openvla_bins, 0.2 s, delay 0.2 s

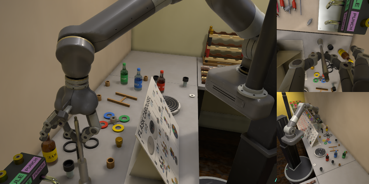R -181 134 659, -11 87 48, -98 -19 11, 4, tips 0 -15 175, 30 96 176, 0 12 177, -30 98 176. Base. Camera 660, 3 -88 -47

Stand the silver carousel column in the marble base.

132 117 137 128 128 128 0 128 128 128 128 128 128 128 128 128 128 128 128 128 128 128
